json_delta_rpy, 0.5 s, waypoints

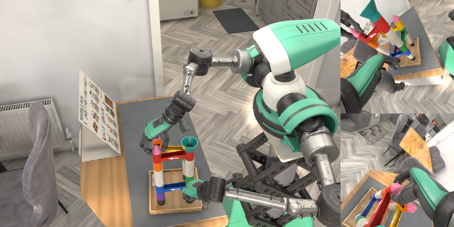R 572 123 1060, 0 0 -100, 100 0 0, 33, tips 15 23 125, 24 70 125, 6 71 125, -10 43 56, -22 42 51. L 454 284 935, 1 0 -100, -34 94 0, 46, tips 15 -16 124, 24 -77 125, 7 -77 125, -10 -40 66, -22 -39 60. Base. Camera 647 967 1942, -12 -76 -64, -98 19 -4

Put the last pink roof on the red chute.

{"right": {"position": {"x": -8.5, "y": -19.4, "z": 28.6}, "grip": 0.47, "thumb": {"thumb_x": 0.0, "thumb_y": -6.0, "thumb_z": 0.0}, "index": {"index_x": 0.0, "index_y": 7.5, "index_z": 0.0}, "middle": {"middle_x": 1.0, "middle_y": 5.7, "middle_z": 0.0}, "ring": {"ring_x": 0.1, "ring_y": -2.2, "ring_z": 5.6}, "little": {"little_x": 0.2, "little_y": -2.2, "little_z": 7.3}}, "left": {"position": {"x": 0.1, "y": -0.1, "z": 0.3}, "rotation": {"roll": 0.1, "pitch": 0.0, "yaw": -0.1}, "thumb": {"thumb_x": -0.3, "thumb_y": -0.2, "thumb_z": 0.0}, "index": {"index_x": 0.0, "index_y": 0.6, "index_z": 0.0}, "middle": {"middle_x": 0.0, "middle_y": 0.5, "middle_z": 0.0}, "ring": {"ring_x": 0.0, "ring_y": -0.1, "ring_z": -0.5}, "little": {"little_x": 0.2, "little_y": 0.0, "little_z": -0.5}}}
